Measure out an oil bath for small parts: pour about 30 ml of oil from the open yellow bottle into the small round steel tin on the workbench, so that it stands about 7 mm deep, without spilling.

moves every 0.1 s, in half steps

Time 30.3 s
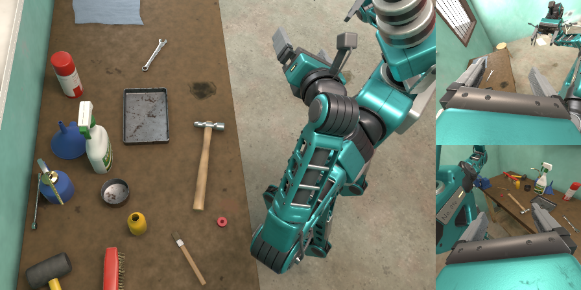C561 R595674450445532423417484553094e656722510 L555638382495533594591541491094e547683293

hold
L493506495500496498500
L482514487501490496500
L466526479501482494500
L453538471499474490500
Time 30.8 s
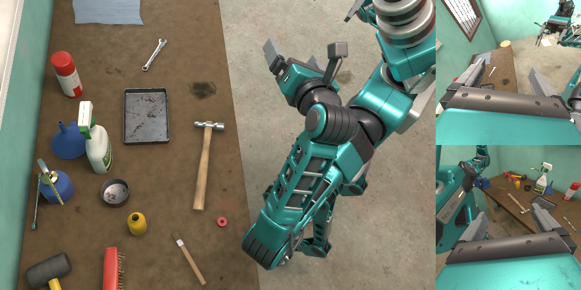C561 R595674450445532423417484553094e656721510 L549642379487532594593538500094e544688296

L444546464500470488500
L441550462500468488500
L439552461500466488500
L441554462498464488500
L443554462498464486500e504552515
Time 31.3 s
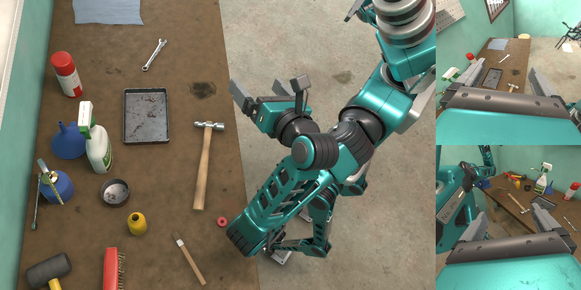C561 R595674451445532423417484553094e656721510 L533656368462535586592526530094e538705305

L445554462500466486500e520552501
L445556462500466488500e534550490
L447556462498464488500e536546487
L449556463498464488500e540542485
L451556463500466488500e547540482
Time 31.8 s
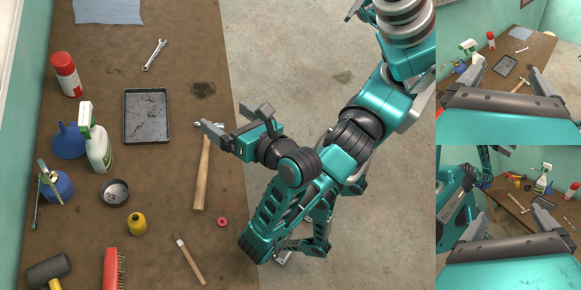C561 R595674451445532423417484553094e656721510 L518671358441542569580515558094e547719304

L451556463500466486500e551534479
L452556463500466486500e554528475
L456558466500466488500e549526482
L456558466500464488500e537526493
L456558466500464488500
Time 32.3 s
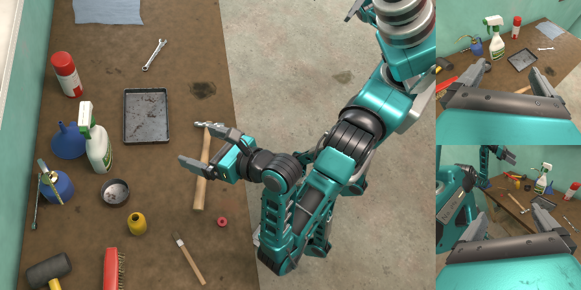C561 R595674450445532423417484553094e656722510 L505687348427550547558506581094e560728299

L460560466500466486500
L462560469500466486500
L462560469500466488469
L464560469500466488500
L466560469500466488500
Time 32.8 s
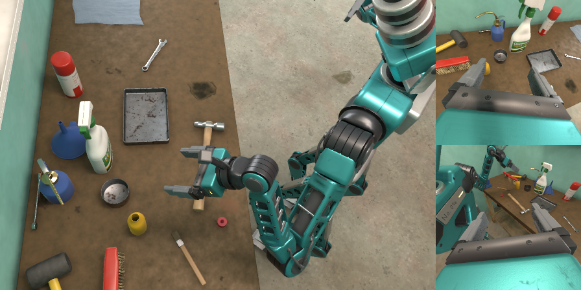C561 R595674450445532423417484553094e656722510 L495704339423559523529501596086e567733299

L468560471500466488500
L470562472500464486500
L472562472500464486500
L473562472500466488500
L475558474500468488500
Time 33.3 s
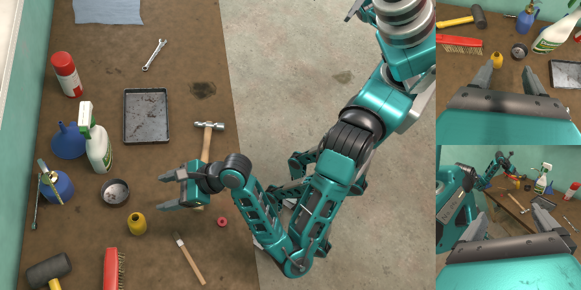C561 R595674450445532423417484553094e656722510 L487721331427569498496499600063e569733299

L479556477500470488500e495490493
L484546482501474490500e496480485
L489532488501482494500e498480486
L493518493501490496500e497486492
L496508497500496498500
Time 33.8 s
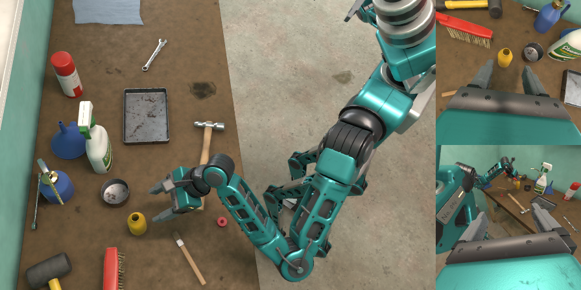C561 R595674450445532423417484553094e656721510 L483730328434573486479500598063e568730296

hold
hold
L500500500
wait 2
L493512493
L484528484
L474546480
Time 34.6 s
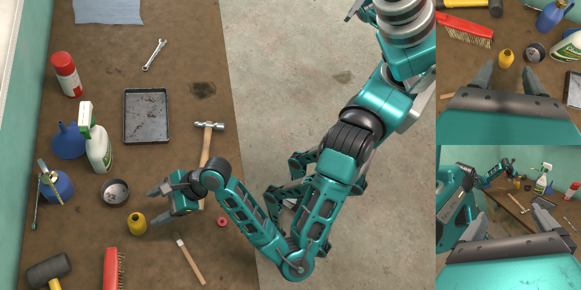C561 R595674451445532423417484553094e656721510 L481734326434574486478500598063e569730296

L464560481
L455568486
L455568488500500500497
L459564490
L463554491
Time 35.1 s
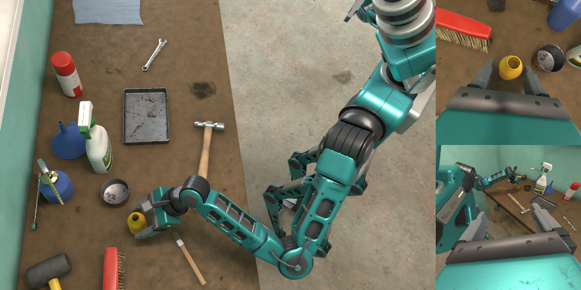C561 R595674450445532423417484553094e656721510 L470751322434574485478500598060e569733298

L473538494500500502497
L484524496
L492512499500500500497
hold
L500500500500500500497
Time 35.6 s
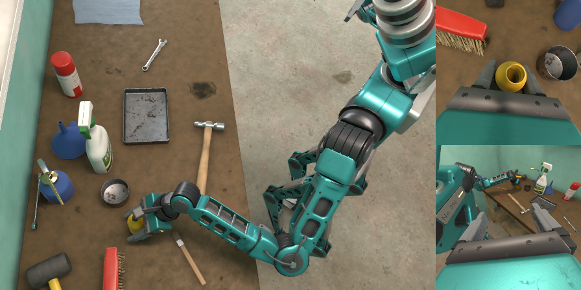C561 R595674450445532423417484553094e656721510 L466758321434574485478500598054e568734300

hold
L500500500500500500497
hold
L500500500500500500497
hold
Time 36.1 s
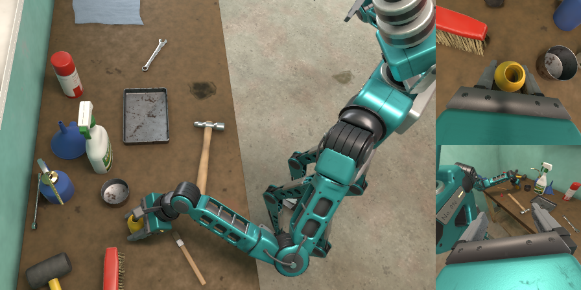C561 R595674450445532423417484553094e656721510 L466758321434574485478500598049e568734300

hold
L500478502
L496454503
L481434509496506499500
L470426514490512499500
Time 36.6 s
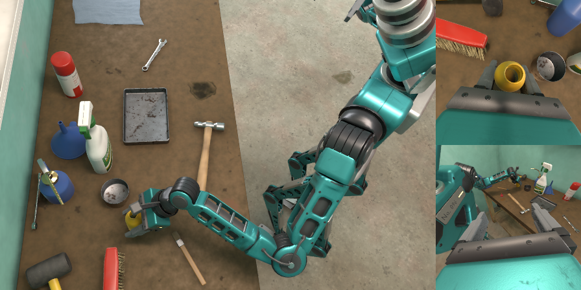C561 R595674450445532423417484553094e656721510 L464749322434574486480501598049e564730299

L468440516484518498500
L470464516480526497500
L472480514478530499500
L474490513478530499500
L476492513480530499500
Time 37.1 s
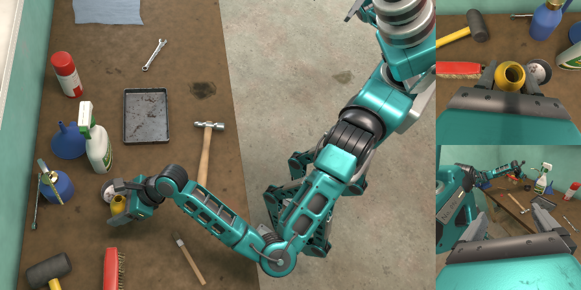C561 R595674450445532423417484553094e656721510 L456740326432572488503520598049e555719297

L476494513480530499500
L476496513480530499500
L478498513480532499500
L478500513482532502500
L478502513481530504500
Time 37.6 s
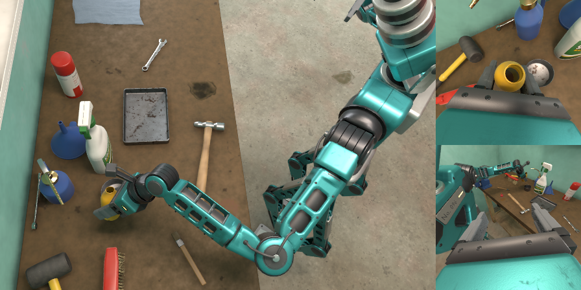C561 R595674450445532423417484553094e656721510 L450739330430571495531538587049e551711296

L480502511481530504500
L480502511481532504500
L480502511481532506500
L480504511481530506500
L482504512481530506500
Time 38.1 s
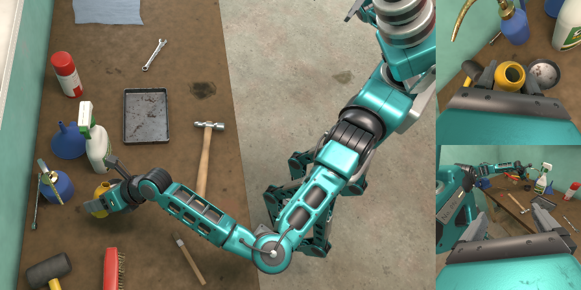C561 R595674450445532423417484553094e656721510 L444740333426568503552554566049e549706295

L483504510481530506500
L485504510481530507500
L485506510481530507500
L486506510481530507500
L487506510481530509500
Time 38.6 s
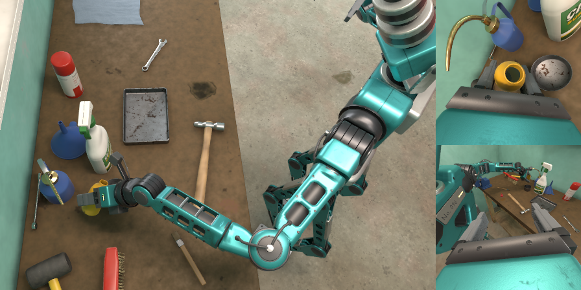C561 R595674450445532423417484553094e656721510 L440741336424564512563567538049e547701296

L487506508479528509500
L487504506479528509500
L489504507478526511500
L493504505478524511500
L496502503483518508500
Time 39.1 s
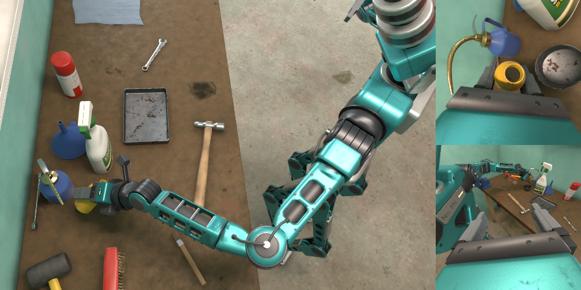C561 R595674450445532423417484553094e656721510 L436743337422560519562578506049e546701296

L498500502487510506500
L500500502492506503500
L500500500
hold
L500500500500500502500
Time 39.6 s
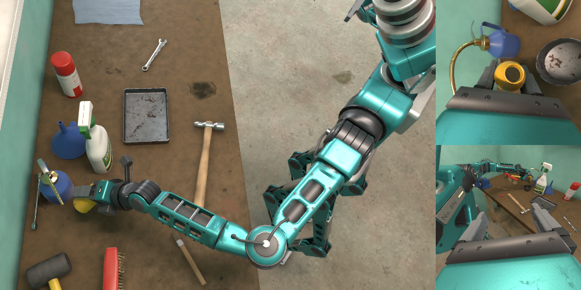C561 R595674450445532423417484553094e656721510 L436743338422559520560580497049e545700296

hold
hold
hold
L498502502496504501500
L496504503489508505500
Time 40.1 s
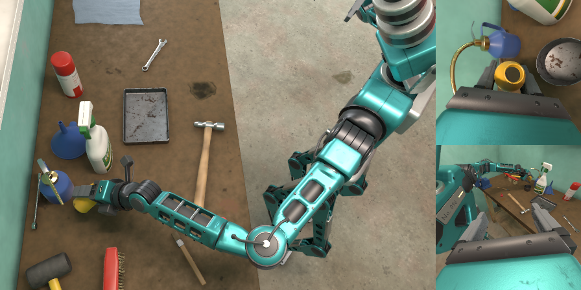C561 R595674450445532423417484553094e656721510 L436743338421559520559581495049e545700296

L495508505485512510500
L495508505480516513500
L495508505478518513500
L493508505476516513500
L495506507478514515500
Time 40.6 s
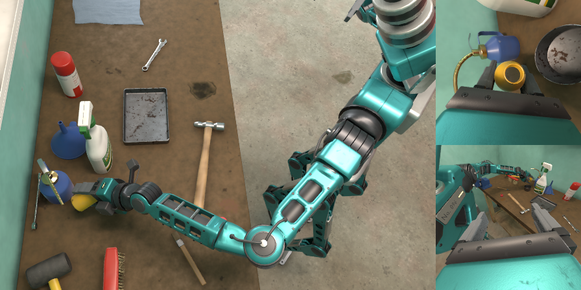C561 R595674450445532423417484553094e656721510 L434745339418553521547584472049e545703297

L495504507480514515500
L497500506480514515500
L497498506482512516500
L497498506484510514500
L497496504486508512500
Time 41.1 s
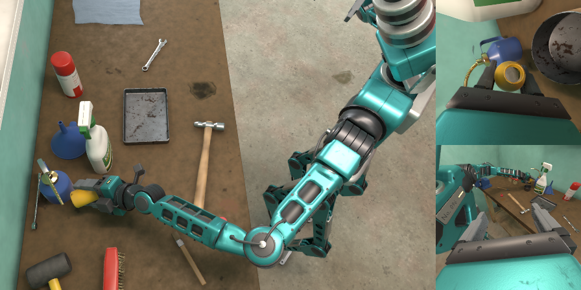C561 R595674450445532423417484553094e656721510 L433745341413545522531582452049e546706298

L499498504488506511500
L499498504491506509500
L500496502491506507500
L500496502491504505500
L500496502491504505500
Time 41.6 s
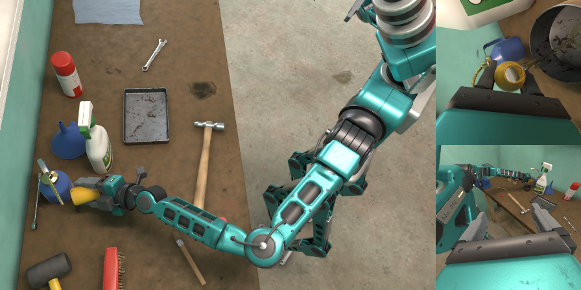C561 R595674450445532423417484553094e656721510 L433745342411540522521579443049e547708298

L500498502493504505500e504514503
L500498502493502505500
L500498502493502505500
L500496502494504503500e504510501
L500496502495502503500
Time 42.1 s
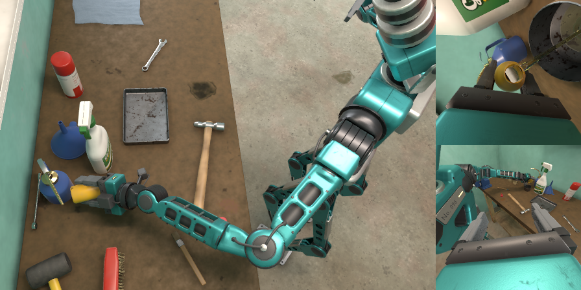C561 R595674450445532423417484553094e656722510 L433744342410538523516576437049e548711298

L500498502496502503500
L500498502496502503500
L500498500496502501500e504510503
L502500500498502502500
L500500500498500502500
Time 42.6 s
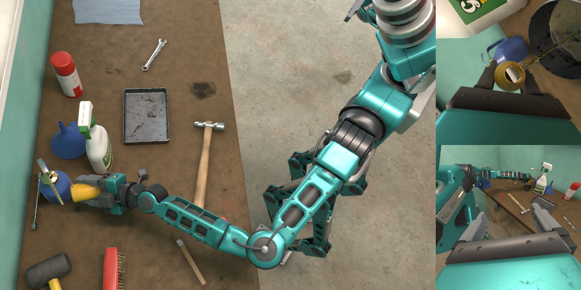C561 R595674450445532423417484553094e656721510 L433744343410536523513574434049e549714299

L500498500498500502500e502510502
L500498502e502508502
Le500502500
hold
hold
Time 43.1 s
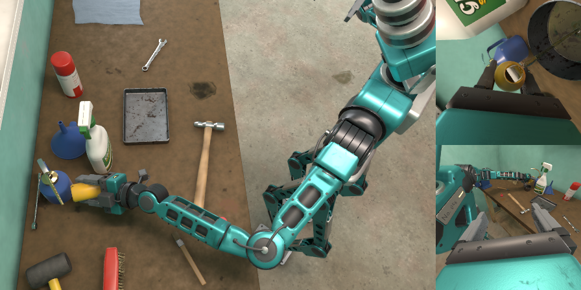C561 R595674450445532423417484553094e656722510 L433744343409536523512573433049e549715299

hold
hold
hold
hold
hold
